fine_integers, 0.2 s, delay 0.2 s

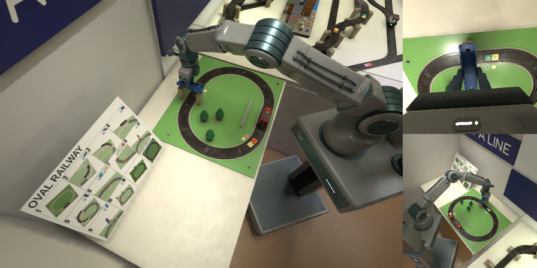R 502 -473 922, -1 0 -100, -63 -78 1, 31. Base. Camera 652 192 1617, -16 -48 -86, -96 28 2
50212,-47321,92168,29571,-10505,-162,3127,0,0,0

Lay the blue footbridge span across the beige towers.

50290,-47323,92037,29531,-10605,-86,2222,-3,0,2
